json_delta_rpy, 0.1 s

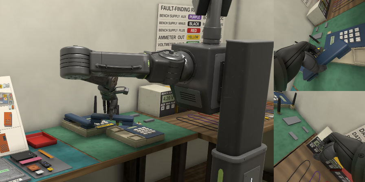R 426 -282 167, 1 0 -100, 99 17 1, 12, tips 13 22 105, 13 57 106, 6 36 62, -8 34 56, -18 33 50. L 392 170 104, 0 1 -100, -64 77 0, 35, tips 12 -14 104, 18 -62 105, 4 -62 106, -10 -62 102, -23 -58 91. Base. Camera -717 1120 526, 70 -68 -21, -69 -72 5

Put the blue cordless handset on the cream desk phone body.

{"left": {"position": {"x": -6.4, "y": -6.2, "z": 0.0}, "rotation": {"roll": -0.1, "pitch": -0.1, "yaw": -7.3}, "grip": 0.25}}
